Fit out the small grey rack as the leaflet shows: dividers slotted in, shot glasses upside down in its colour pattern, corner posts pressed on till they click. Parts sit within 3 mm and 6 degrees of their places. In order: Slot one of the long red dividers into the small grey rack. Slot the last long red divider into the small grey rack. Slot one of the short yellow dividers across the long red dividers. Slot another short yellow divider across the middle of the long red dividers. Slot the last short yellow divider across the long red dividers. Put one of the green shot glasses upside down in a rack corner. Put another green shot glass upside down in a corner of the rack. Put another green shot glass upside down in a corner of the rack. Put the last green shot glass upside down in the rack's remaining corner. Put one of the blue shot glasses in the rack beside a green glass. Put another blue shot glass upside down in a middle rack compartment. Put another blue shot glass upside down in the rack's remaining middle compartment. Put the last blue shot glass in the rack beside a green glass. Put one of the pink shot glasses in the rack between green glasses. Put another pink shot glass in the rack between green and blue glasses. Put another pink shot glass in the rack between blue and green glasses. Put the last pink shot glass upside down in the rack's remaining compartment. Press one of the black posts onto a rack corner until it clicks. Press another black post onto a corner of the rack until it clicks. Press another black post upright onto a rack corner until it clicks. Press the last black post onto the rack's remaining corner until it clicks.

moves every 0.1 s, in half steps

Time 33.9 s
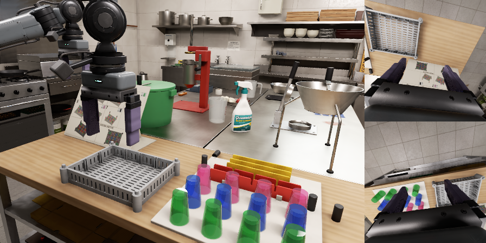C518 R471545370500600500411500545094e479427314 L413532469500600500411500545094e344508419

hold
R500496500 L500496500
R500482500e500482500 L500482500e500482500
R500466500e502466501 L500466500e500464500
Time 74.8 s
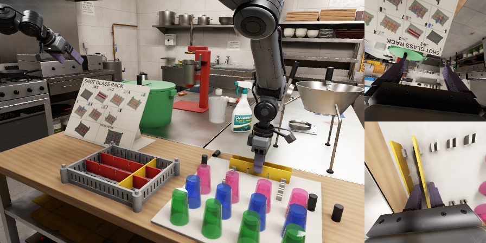C518 R573603449500600500455500411024e546480405 L384521528528564571407500537094e292479442

hold
hold
hold
hold
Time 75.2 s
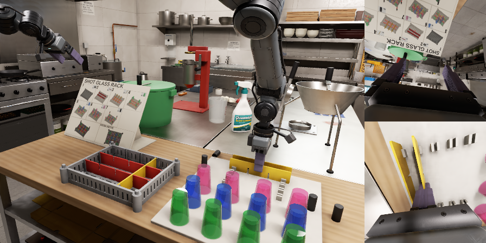C518 R573603449500600500455500411003e546480405 L384521528528564571407500537094e292479442

R500496500
R500474500
R500448500
R497422501
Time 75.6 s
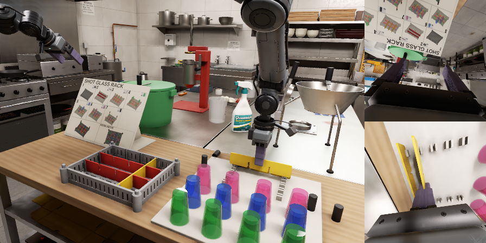C518 R573595449500600500455500411003e550476401 L384521528528564571407500537094e292479442

R486408500500498500500
R468420498499492502500
R448448495499484502500
R431474495499474502500
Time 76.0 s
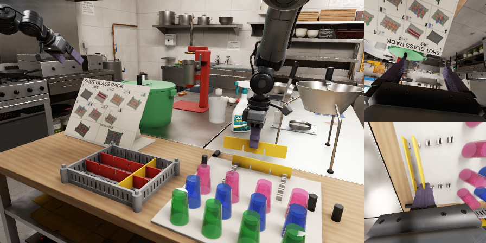C518 R564580449500600500463500407003e556466391 L384521528528564571407500537094e292479442

R422490494499464502500
R413498493500462500500e502494497
R403502494500462500500
R401502495500462500500
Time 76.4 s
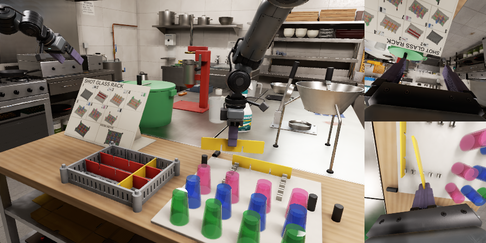C518 R545579448500600500491500400003e556465390 L384521528528564571407500537094e292479442

R401500495499462502500
R401500495499462502500
R399500493500462500500
R399500493500462500500
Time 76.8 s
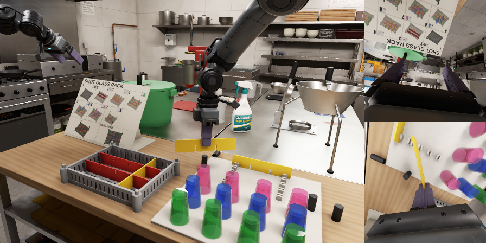C518 R523579447500600500520500402003e555468392 L384521528528564571407500537094e292479442

R402500493500462500500
R402502493499462502500
R401500495499462502500e479528543
R401500495500462500500e474530547
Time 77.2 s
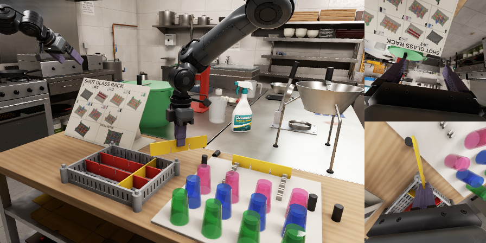C518 R501579445500600500548500412003e551474399 L384521528528564571407500537094e292479442

R400500496500462500500e467534550
R400500492500464500500
R400500492500462500500
R402500493500462500500
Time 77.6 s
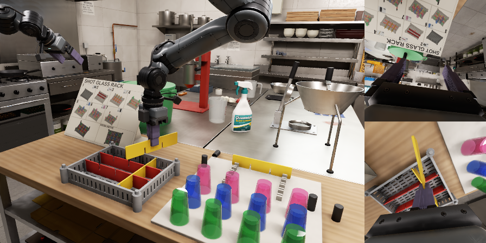C518 R479580444500600500571500430003e543482410 L384521528528564571407500537094e292479442

R402500496500462500500
R412502495500462500500
R425506494498464499500
R438520495500474500500
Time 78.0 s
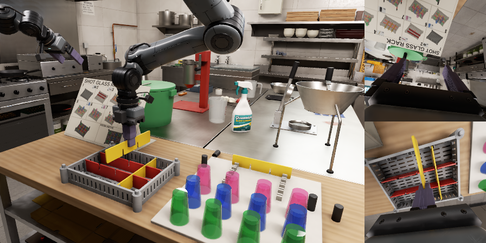C518 R461581443501600500587500451003e530490422 L384521528528564571407500537094e292479442

R447536496499486502500
R468540498499494502500
R488534500
R500520500
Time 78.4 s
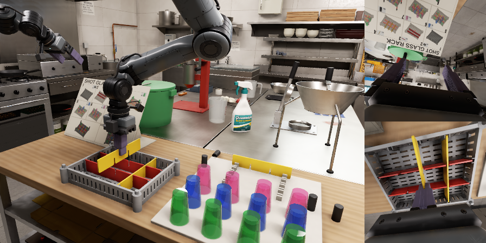C518 R455589443500600499590500455003e524494424 L384521528528564571407500537094e292479442

R500506500
hold
hold
R500500500
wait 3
R502508501501500498500
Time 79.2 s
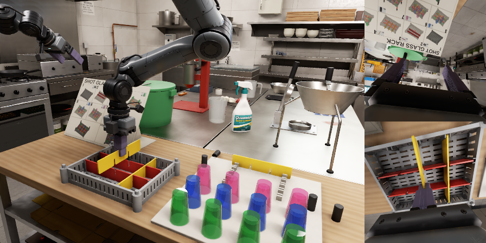C518 R455589443500600500589500455003e524494423 L384521528528564571407500537094e292479442

R502518501
R500522500
R500524500
R501528498
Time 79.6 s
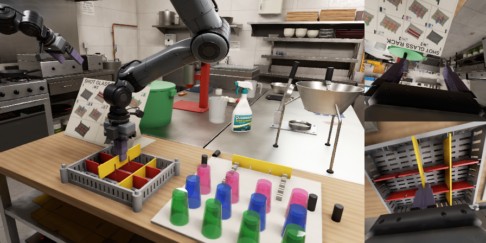C518 R455594443501600500589499455003e522495423 L384521528528564571407500537094e292479442

R503530499
R502534501
R500536500
R500530500
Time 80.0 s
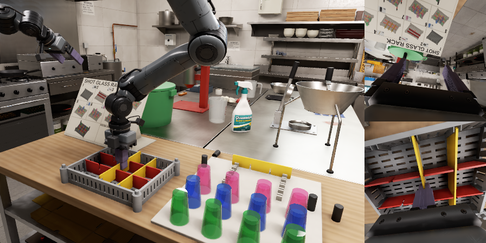C518 R455602443501600500589499455003e521497422 L384521528528564571407500537094e292479442

R500520500
R500510500
R500504500
hold
hold
R500502500500500500517
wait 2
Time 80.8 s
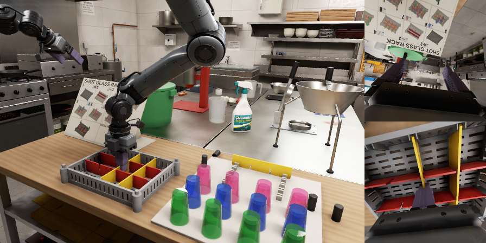C518 R455604443500600500589500455003e520498422 L384521528528564571407500537094e292479442

hold
hold
hold
R500486500
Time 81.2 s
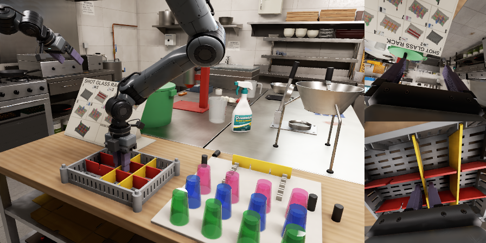C518 R455604443500600500589500455020e519498422 L384521528528564571407500537094e292479442

R500464500e513488506
R506438502e522480507
R513414502e530474505
R529418503500508500504e537472498
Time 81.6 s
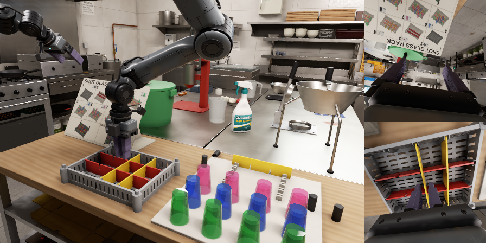C518 R457588443500600500589500455020e524494423 L384521528528564571407500537094e292479442

R547448505500518500500
R568476506498528499500
R588492508498534499500
R600498511500538500500
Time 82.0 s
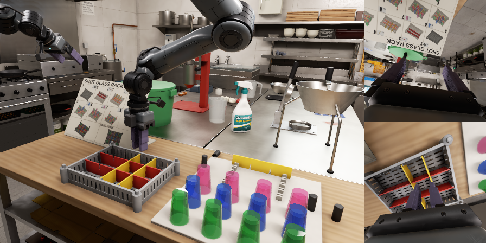C518 R473584444501600500577499436024e535488417 L384521528528564571407500537094e292479442

R606500510500538500500
R605500512500536500500
R605500512500536500500
R605498512502538501500
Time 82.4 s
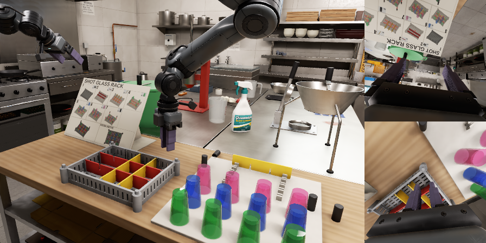C518 R497583447500600500556500417024e546480405 L384521528528564571407500537094e292479442

R608498511503538499500
R606500510501538498500
R605500512500538500500e522468474
R605500512500538500500
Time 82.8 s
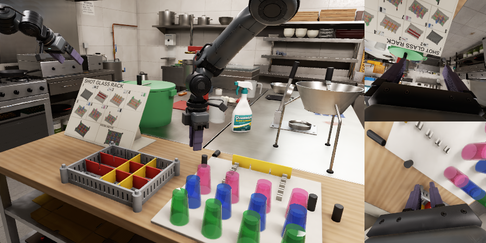C518 R520583449500600500529500404024e552473397 L384521528528564571407500537094e292479442

R608498511500536500500
R604500509500536500500
R605500512500538500500
R605500512500538500500
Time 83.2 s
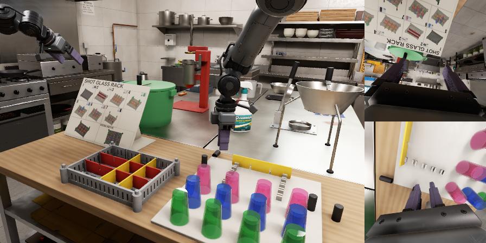C518 R543583451500600500501500400024e554469393 L384521528528564571407500537094e292479442

R605498512501536498500
R605498512501536498500
R605498512500538500500
R600498511500536500500
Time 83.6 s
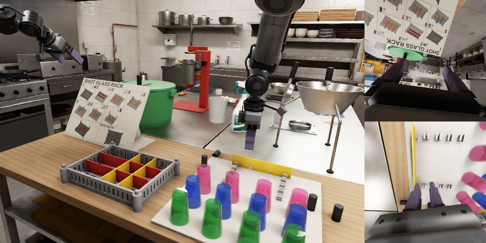C518 R567583454500600500473500404024e554468395 L384521528528564571407500537094e292479442

R594500509501532498500
R577500507501528498500
R552498505500520500500
R530498505500510500500
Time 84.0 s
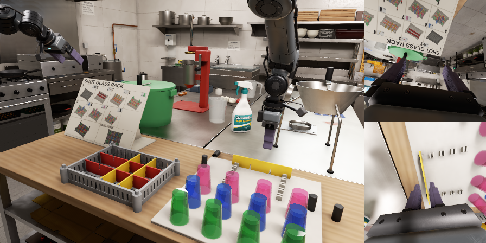C518 R581583455500600500456500410024e553470401 L384521528528564571407500537094e292479442

R513500502
hold
hold
hold
hold
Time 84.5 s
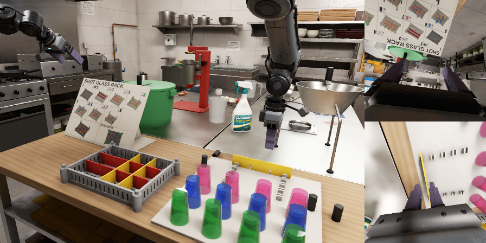C518 R582583455500600500456501410024e552470402 L384521528528564571407500537094e292479442

R492518504500502500500
R483536508
R477552509
R479558510498500499500
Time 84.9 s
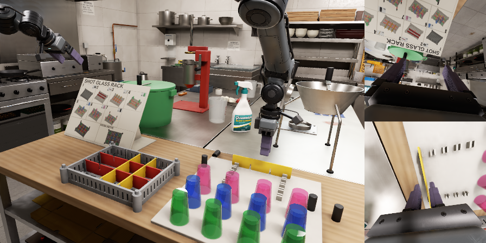C518 R579591456500600500455500411024e549474406 L384521528528564571407500537094e292479442

R486556507
R492552504
R500542500
R500530500
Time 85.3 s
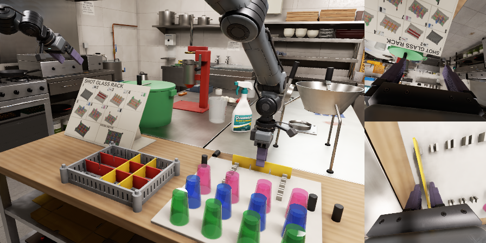C518 R577602457500600500455500411024e541482416 L384521528528564571407500537094e292479442

R500514500
R502504501
hold
R500500500500500500476
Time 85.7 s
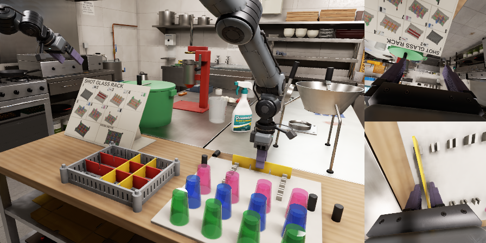C518 R577603457500600500455500411024e538483418 L384521528528564571407500537094e292479442

R501500498
hold
hold
hold
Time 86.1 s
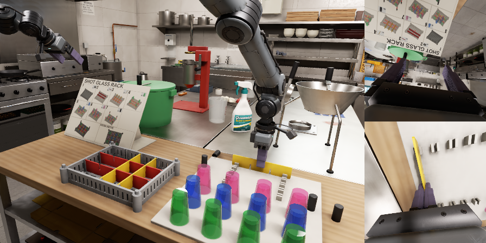C518 R577603457500600500455500411003e538483418 L384521528528564571407500537094e292479442

hold
R500496500
R500476500
R500452500
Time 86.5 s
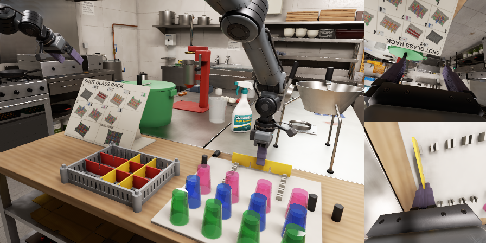C518 R577599457501600500455500411003e541482415 L384521528528564571407500537094e292479442

R498422499e562444435
R486406500e560436434
R466420497499494502500
R445446497499486502500
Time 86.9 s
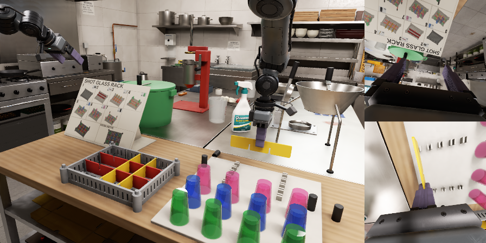C518 R572582457501600500458500409003e553470401 L385521528529564571407500537094e292479442

R426472497499476502500
R414490496499468502500
R403498494500464500500
R398500495500464500500
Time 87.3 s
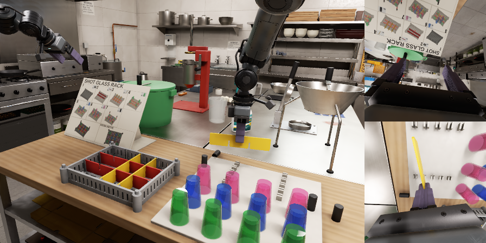C518 R553579456501600500481500402003e555468396 L384521528528564571407500537094e292479442

R393502495499466502500
R392502496499466502500
R393502495500464500500
R393500495502464501500
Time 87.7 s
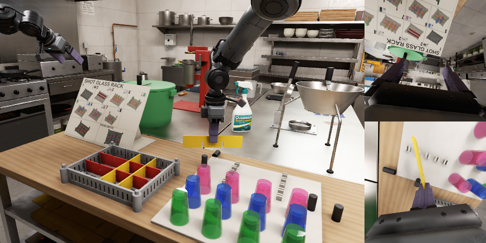C518 R529580455501600500508500400003e553470397 L384521528528564571407500537094e292479442

R392500496499466502500e487516527
R392502496499466502500
R394500497500466500500
R395500493500466500500
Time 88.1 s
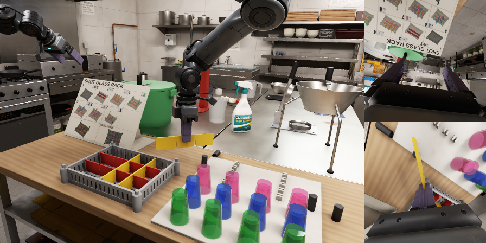C518 R506580454501600500533500406003e549475403 L384521528528564571407500537094e292479442

R393500495500464500500
R393500495500464500500
R393502495500466500500
R393502495499466502500
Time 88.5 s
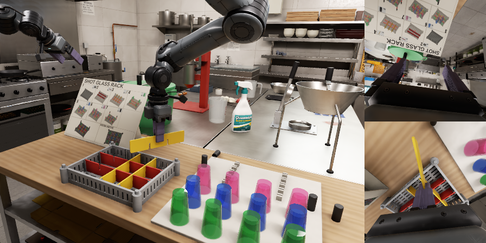C518 R482580453500600500557500418003e541483413 L384521528528564571407500537094e292479442

R392500496497466501500
R392500496498466499500e434528564
R393500495500464500500
R398500495500464500500e427516564
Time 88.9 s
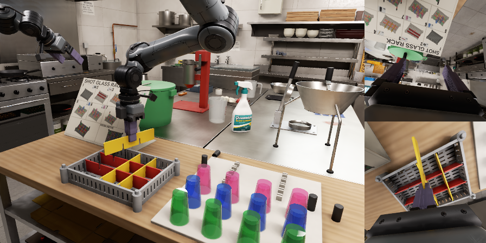C518 R459580452500600500577500436003e527489426 L384521528528564571407500537094e292479442

R407502496500466500500e430504566
R420504498500466500500e434502553
R436520496500476500500
R448538495500488500500
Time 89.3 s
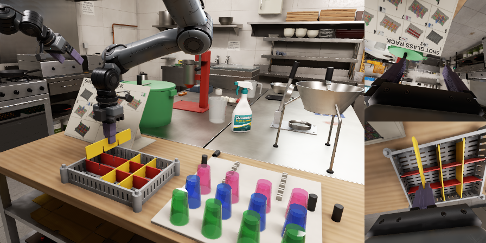C518 R442583452501600500589499454003e512491437 L384521528528564571407500537094e292479442

R468540498
R488532500
R500520500
hold
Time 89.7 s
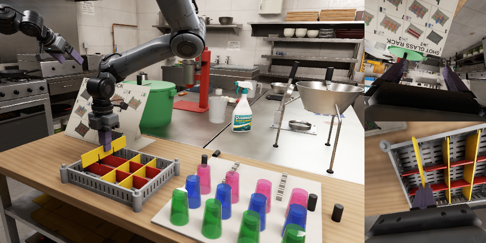C518 R439589452501600500589499455003e508494437 L384521528528564571407500537094e292479442

hold
hold
R500500500
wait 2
R499508497
R500516493499498502500
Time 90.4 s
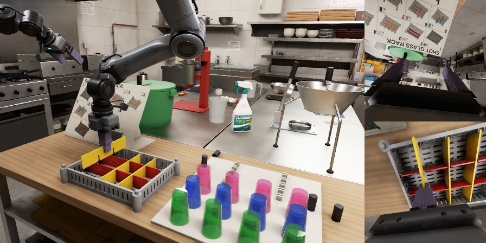C518 R439590451500600500589500455003e508494437 L384521528528564571407500537094e292479442

R500520493
R502522497
R500528500
R500532500
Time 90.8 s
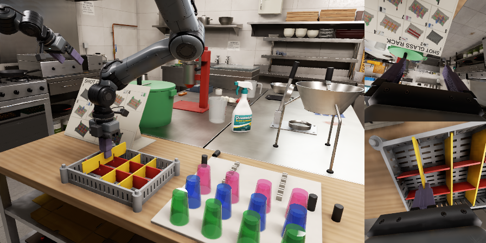C518 R439596451500600499589500455003e507496435 L384521528528564571407500537094e292479442

R498534499
R498534499
R498530499
R498522499
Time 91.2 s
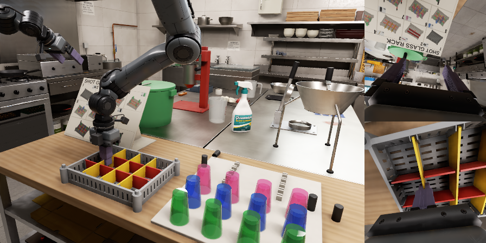C518 R439603451500600500589500455003e505498434 L384521528528564571407500537094e292479442

hold
R501504498
hold
hold
R500504500497500501517
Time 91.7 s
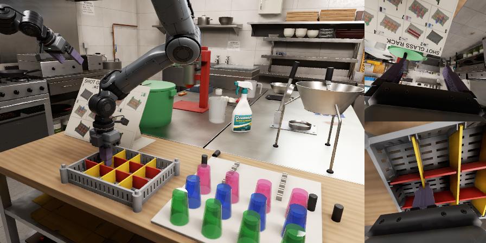C518 R439604451500600500589500455003e504498434 L384521528528564571407500537094e292479442

hold
hold
hold
R500500500500500500500
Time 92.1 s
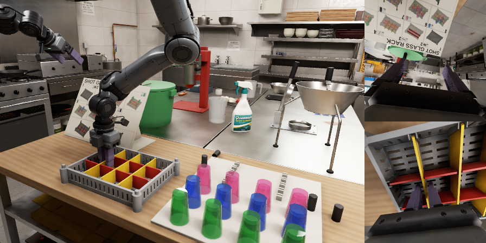C518 R439604451500600499589500455020e504498434 L384521528528564571407500537094e292479442

R500498500
R500486500
R500466500
R504442498
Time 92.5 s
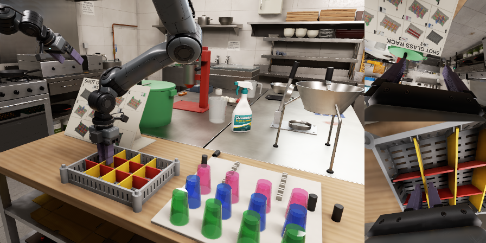C518 R439599450500600500589500455020e505497434 L384521528528564571407500537094e292479442

R506420494
R519422482500506500540
R542444465500514500500
R560470446498522499500e565486466
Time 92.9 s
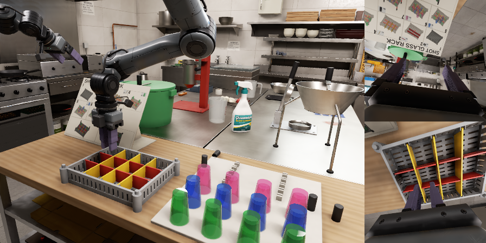C518 R446584445500600500586500449032e515494433 L384521528528564571407500537094e292479442

R571488436498524499500
R576498432500524500500
R577502431500526500500
R577502431500526500500
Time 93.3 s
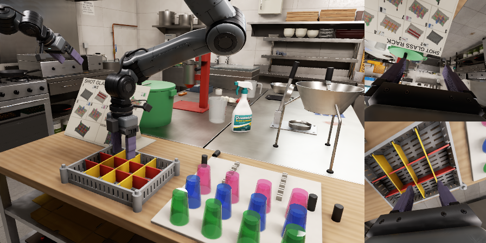C518 R462584430500600500575500433060e531490419 L384521528529564571407500537094e292479442

R576500432500526500500
R577500431500526500500
R576500432500526500500
R577500431500526500500
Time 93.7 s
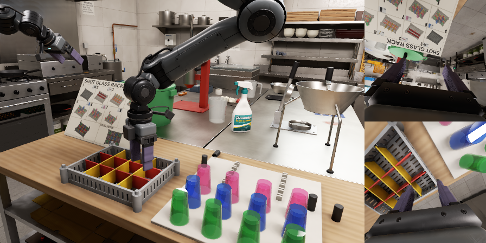C518 R479584415500600500560500420060e546482400 L384521528529564571407500537094e292479442

R576500432500524500500
R576500432500524500500
R576500432500526500500
R573500436500524500500
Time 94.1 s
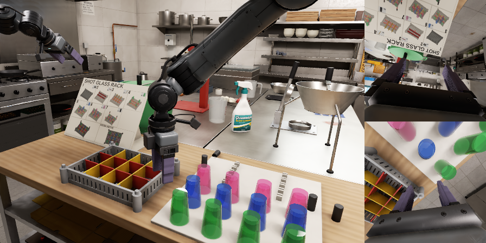C518 R495584400501600499543499410060e555469380 L384521528529564571407500537094e292479442

R568500440500522500500
R553500451502518501500
R536500466502512501500
R521500483500508500500
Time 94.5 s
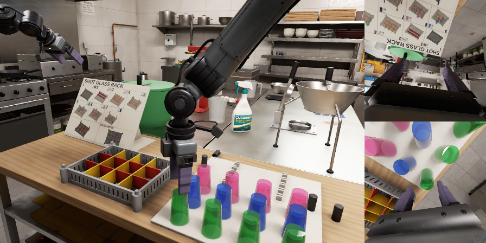C518 R506583391500600500532500405060e557458368 L384521528528564571407500537094e292479442

R509500494
hold
hold
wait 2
R497516498
